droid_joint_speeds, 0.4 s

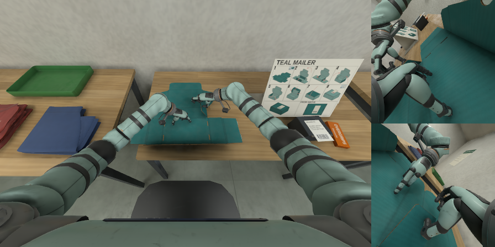R joints 49 28 -35 62 115 -63 -55, 578 -71 63, 16 34 -93, 17 91 37, 29, tips 13 10 91, 13 68 91, 5 36 63. L joints 43 19 -36 76 84 -79 -21, 494 20 11, 0 0 -100, -18 98 0, 59, tips 13 10 102, 13 -87 104, 5 -37 63. Torso joints 262. Base. Head 0 52. Camera 119 -1 595, 53 0 -85, 0 -100 0

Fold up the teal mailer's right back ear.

[0.10, -0.25, -0.18, -0.38, -0.14, 0.17, -0.17, 0.64, 0.000, 0.000, 0.000, 0.000, 0.000, 0.000, 0.000, 0.000, 0.000, 0.00, 0.00, 0.00, 0.00, 0.00, 0.00, 0.00, 0.45, 0.003, 0.002, 0.001, 0.000, 0.000, 0.000, 0.000, 0.000, 0.000, 0.001, 0.000, 0.000, 0.000, 0.00, 0.00]
